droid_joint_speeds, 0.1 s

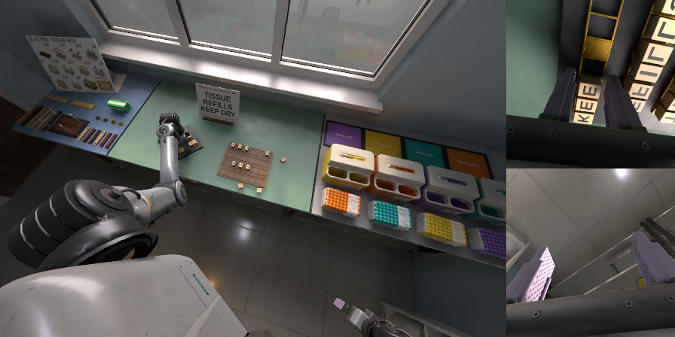R joints 8 71 -40 118 -71 -31 121, 280 -369 887, 0 0 -100, 0 100 0, 94. L joints 9 15 59 73 -9 -91 -64, 295 667 835, 0 0 -100, 21 98 0, 36. Torso joints 543. Base. Head 45 66. Camera 202 42 1653, 29 29 -91, 71 -71 0

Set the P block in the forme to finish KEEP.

[0.00, 0.00, 0.00, 0.00, 0.00, 0.00, 0.00, 0.00, 0.02, -0.07, 0.01, 0.34, -0.02, -0.30, 0.02, 0.62, 0.000, 0.000, 0.000, 0.00, 0.00, 0.00]
